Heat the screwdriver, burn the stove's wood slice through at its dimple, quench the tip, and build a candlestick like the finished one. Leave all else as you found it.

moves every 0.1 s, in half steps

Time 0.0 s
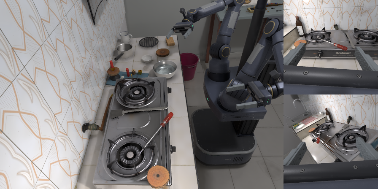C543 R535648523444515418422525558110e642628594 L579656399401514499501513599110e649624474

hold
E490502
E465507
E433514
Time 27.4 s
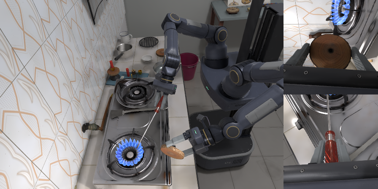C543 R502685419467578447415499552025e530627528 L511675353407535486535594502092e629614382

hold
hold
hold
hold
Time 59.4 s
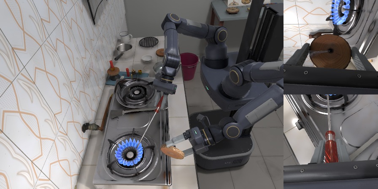C543 R502685419467578446415500552025e530627528 L511675353407535486535594502092e629613382

hold
hold
hold
hold
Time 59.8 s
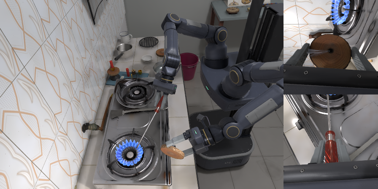C543 R502685419467578446415500552025e530627528 L511675353407535486535594502092e629613382

hold
hold
hold
hold
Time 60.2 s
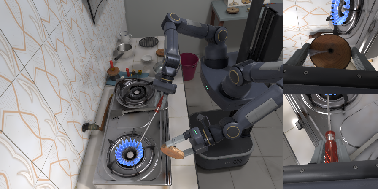C543 R502685419467578446415500552025e530627528 L511675353407535486535594502092e629613382

hold
hold
hold
hold
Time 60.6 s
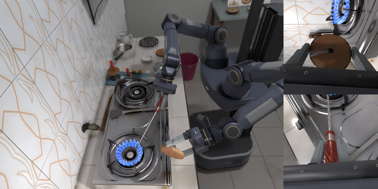C543 R502685419467578446415500552025e530627528 L511675353407535486535594502092e629613382

hold
hold
hold
hold
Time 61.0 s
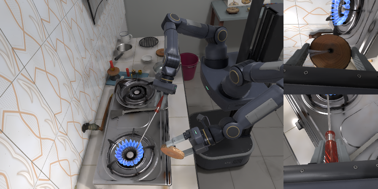C543 R502685419467578446415500552025e530627528 L511675353407535486535594502092e629613382

hold
hold
hold
hold
